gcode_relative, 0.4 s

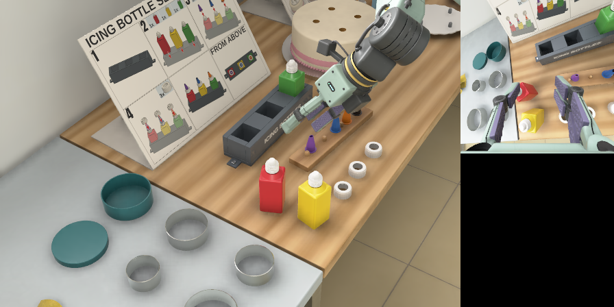R 590 312 163, 57 15 -81, -22 -92 -33, 64. Base. Camera 176 1087 869, 45 -60 -66, -82 -56 -5

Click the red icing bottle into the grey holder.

G91 G1 X-20.4 Y38.3 Z-4.1 A-13.0 B2.3 C23.5 S64.2
